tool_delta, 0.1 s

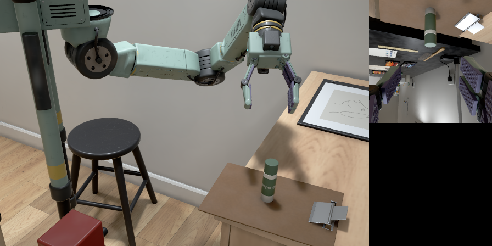R 171 351 710, -4 58 -82, 100 -1 -6, 74. Camera 1300, 1 49 87, 100 -1 0

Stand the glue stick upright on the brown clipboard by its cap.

done
